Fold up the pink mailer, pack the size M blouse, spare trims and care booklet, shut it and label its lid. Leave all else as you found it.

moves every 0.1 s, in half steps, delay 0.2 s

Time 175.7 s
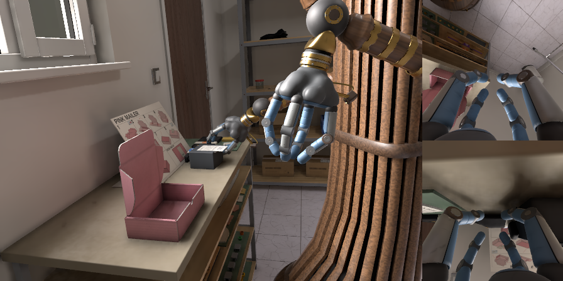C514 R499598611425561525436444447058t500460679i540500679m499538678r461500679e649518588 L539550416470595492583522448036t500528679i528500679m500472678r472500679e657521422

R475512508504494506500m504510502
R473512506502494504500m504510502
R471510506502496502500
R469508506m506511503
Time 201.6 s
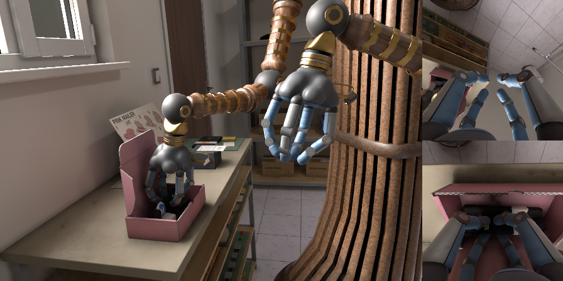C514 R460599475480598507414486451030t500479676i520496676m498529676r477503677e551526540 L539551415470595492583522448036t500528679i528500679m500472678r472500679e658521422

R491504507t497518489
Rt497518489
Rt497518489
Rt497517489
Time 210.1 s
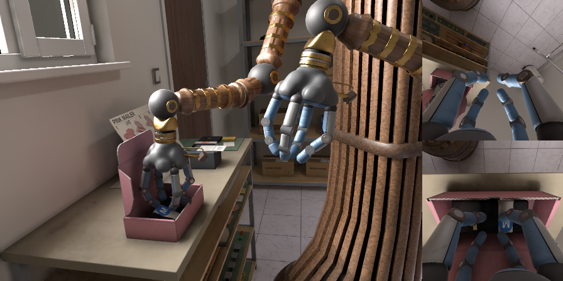C514 R461596467493600502412495452046t500466679i533500679m498532677r466500677e544519533 L539550417470595492582522448036t500528679i528500679m500472678r472500679e657521422

R505542508499498490500
R505542508m505505504r501500504
R510536507498500494500m504506504r500501504
R514526507498500500500m504508505r498503505
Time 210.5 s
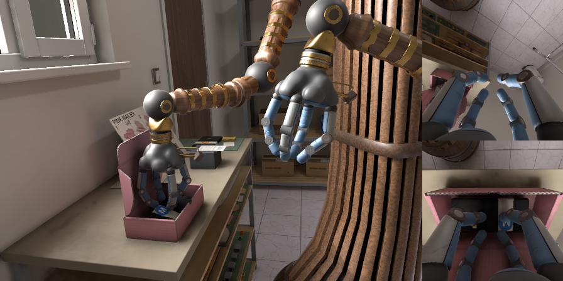C514 R459596467494600502413496452042t500466679i533500679m501528676r469496677e542518532 L539550417470595492583522448036t500528679i528500679m500472678r472500679e657521422

R516512505500498506500m503509505
R516494503501498510500m503509504r496503504
R516470501501500510500m503508503
R514446501501500510500m501505501r497501501
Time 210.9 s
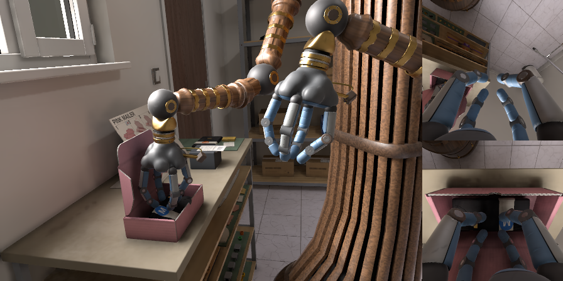C514 R460595467488599504413492451048t500467679i533500679m502534681r468500681e546521534 L539551417470595492583522448036t500528679i528500679m500472678r472500679e657521422

R517438513501500508500m497498498r499500498
R520444524502500506500m496496497r500499497
R522448528502500504500m497496498
R518454525502500504500
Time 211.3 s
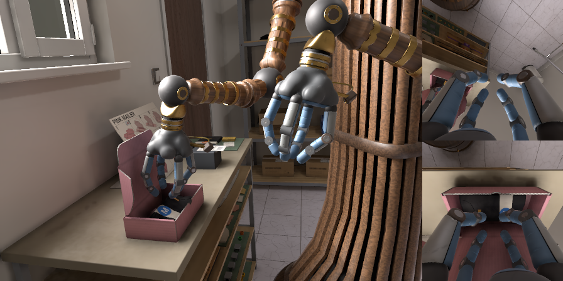C514 R463584469482598505414486451050t500467679i533500679m501536680r466500680e551525538 L539550417470595492583522448036t500528679i528500679m500472678r472500679e657521422

R513472517
Rm500499500
hold
hold
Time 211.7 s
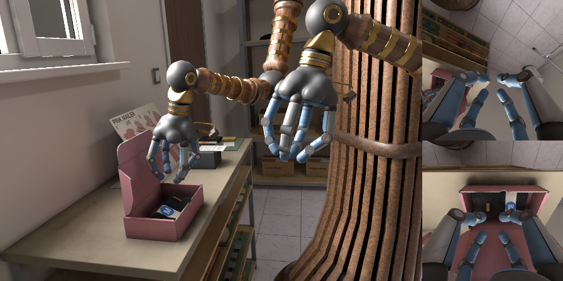C514 R466577472480598506414485451048t500466679i533500679m500534679r466500679e554527541 L539550417470595492583522448036t500528679i528500679m500472678r472500679e657521422

hold
hold
hold
hold
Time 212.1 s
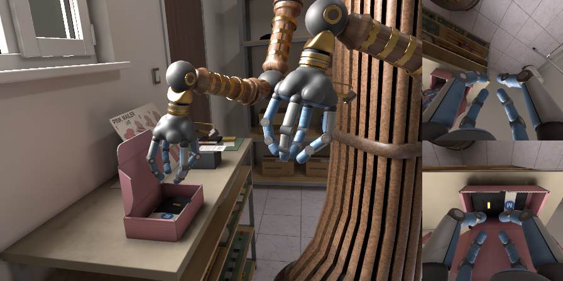C514 R466577472480598506414485451047t500466679i533500679m500533679r466500679e554527540 L539550417470595492583522448036t500528679i528500679m500472678r472500679e657521422

R489518485497500488500t500498500i503500500m500502500r498500500
R478538468494500475500
R478548468494500475500i502500500
R486552479493500483500
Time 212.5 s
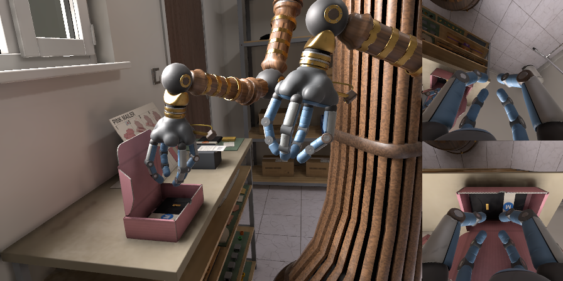C514 R464582469489599504413492451050t500465679i535500679m500535679r465500679e548523536 L539550417470595492583522448036t500528679i528500679m500472678r472500679e657521422

R495554492495500492500
R502554500
R504548504
R504538504
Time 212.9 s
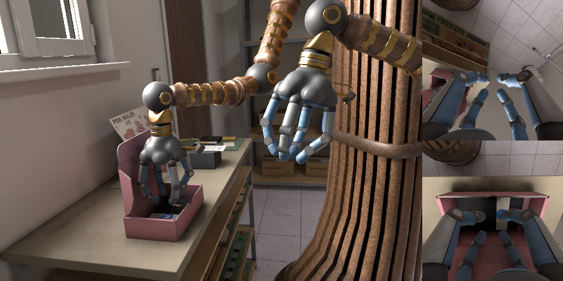C514 R462594466497600502412498452051t500465679i536500679m500535679r465500679e543519533 L539550417470595492583522448036t500528679i528500679m500472678r472500679e657521422

R502528502
R500520502
R500516502
R502518504
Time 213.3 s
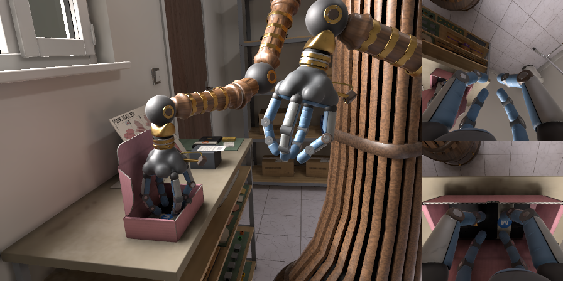C514 R462601466497600501412498452051t500464679i535499679m500535679r465500679e543519533 L539550417470595492583522448036t500528679i528500679m500472678r472500679e657521422

R498518502
R494518502i501501501
R490518499t500500501m500501500
R488518499
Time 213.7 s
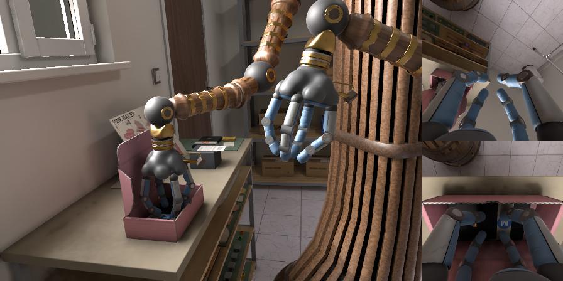C514 R461601465498600501413499451052t500463678i535499678m500535679r465500679e541517532 L539550417470595492583522448036t500528679i528500679m500472678r472500679e657521422

R488518499t500501501i501502501m500500499r501500500
R490518501t500505498i495501498m500494497r506500497
R492518503t500509497i490501496m500489496r511500496
R496516504t500512495i487500494m500487495r514500494
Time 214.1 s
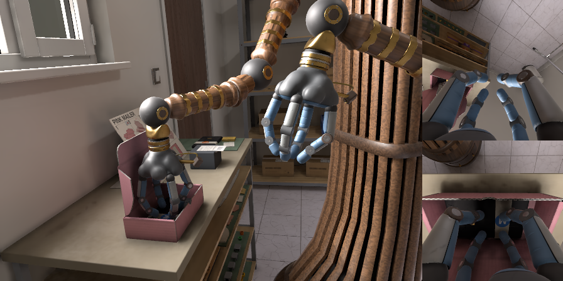C514 R460601464500600502413500451054t500461679i534500678m500534678r466500678e538515530 L539550417470595492583522448036t500528679i528500679m500472678r472500679e657521422

R500502504t500511496i487500494m500487494r514500494
R502484504t500496503i509500504m500510504r490500504
R504460504
R508444505t500492504e516506499
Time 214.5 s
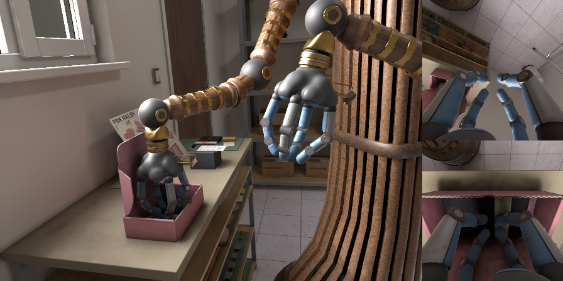C514 R459601464498600501412499452030t500472675i522500673m500522673r479500673e539516531 L538551417470595492583522448036t500528679i528500679m500472678r472500679e657521422

R513432509500500504500
R517424517502500504500t500498500i504500500m500504500r496500500
R523426536503500508500t500492500i509500500m500508500r492500500
R529430548505500514500t500487500i514500500m500513500r487500500
